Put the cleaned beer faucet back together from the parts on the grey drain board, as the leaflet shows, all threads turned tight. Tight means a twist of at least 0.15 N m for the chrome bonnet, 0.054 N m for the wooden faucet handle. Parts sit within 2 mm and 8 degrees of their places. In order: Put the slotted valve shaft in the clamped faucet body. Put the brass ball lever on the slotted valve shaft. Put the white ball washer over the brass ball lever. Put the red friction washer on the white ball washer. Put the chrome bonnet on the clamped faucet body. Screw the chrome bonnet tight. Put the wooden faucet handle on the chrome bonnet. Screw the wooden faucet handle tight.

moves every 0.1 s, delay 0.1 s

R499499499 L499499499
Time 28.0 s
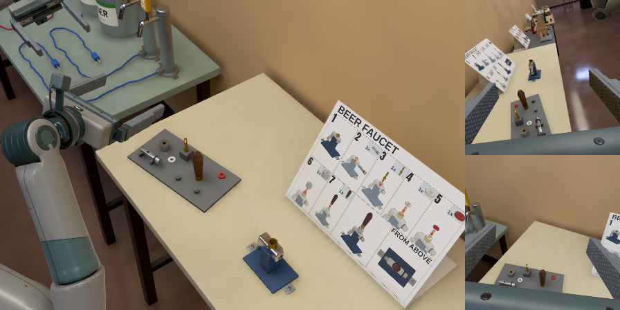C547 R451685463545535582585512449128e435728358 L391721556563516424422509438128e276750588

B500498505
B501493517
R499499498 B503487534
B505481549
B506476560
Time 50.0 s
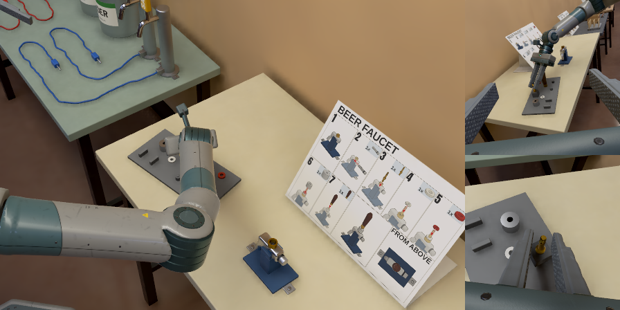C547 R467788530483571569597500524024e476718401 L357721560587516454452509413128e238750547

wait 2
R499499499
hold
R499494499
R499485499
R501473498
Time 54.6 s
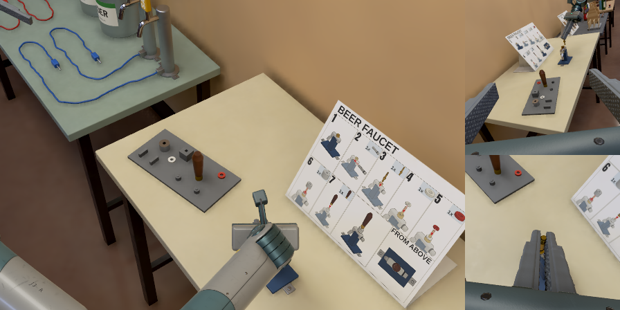C547 R517761440499571571600500501007e462699331 L357721560587516454452509413128e238750547

R515507499
R507510499
R502512499e503502505
R500513500
R499512500
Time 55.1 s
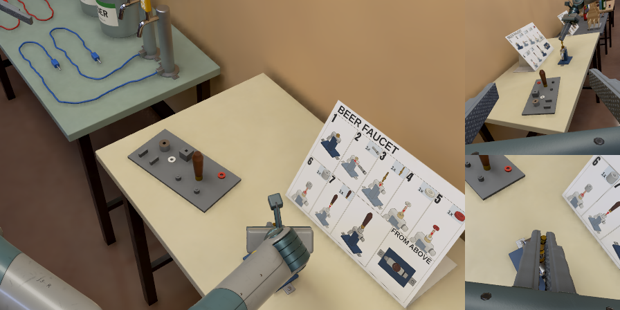C547 R523765440500571571600500500007e463700334 L357721560587516454452509413128e238750547

R499509500
hold
hold
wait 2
R499501499
R499503499500499500500
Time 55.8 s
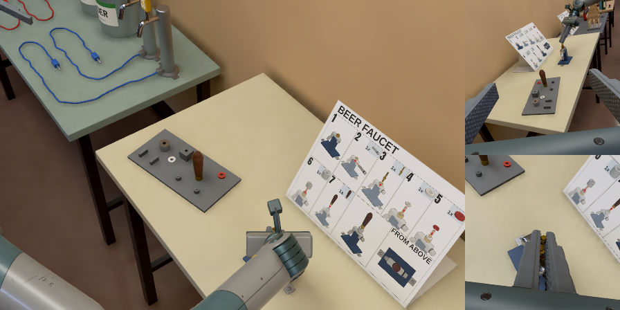C547 R523768440500571571600500500007e464701334 L357721560587516454452509413128e238750547

R499505500
R499505500
R499505500
R499505500
R499504500
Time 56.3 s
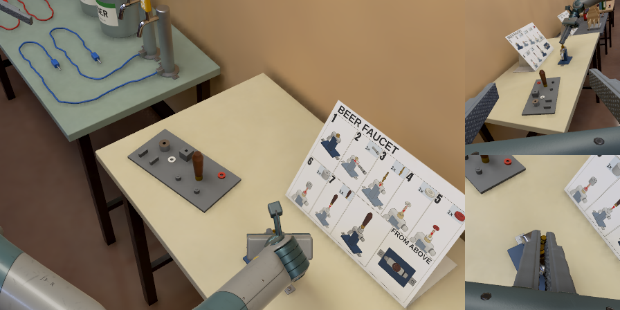C547 R523770440499571571600500501007e464702335 L357721560587516454452509413128e238750547

hold
R499502500
hold
R499501500
hold
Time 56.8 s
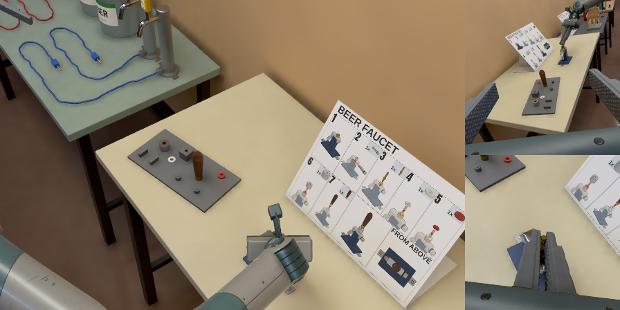C547 R523772440499571571600500501007e464703335 L357721560587516454452509413128e238750547

hold
R499500500500500500523
hold
hold
R499499499
hold
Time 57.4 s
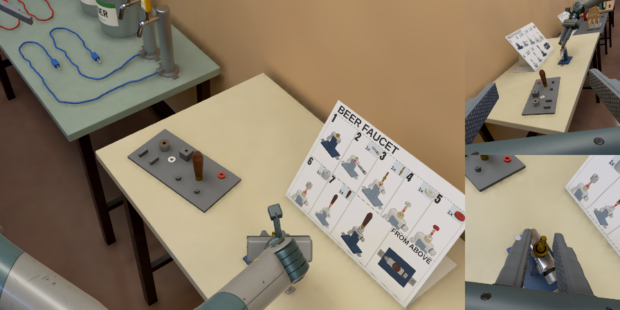C547 R523772440499571571600500501030e464703335 L357721560587516454452509413128e238750547

hold
R499493497500501500500
R500484493500504500500
R498475488499507501500
R494469486499509501500
R482473489499511501500
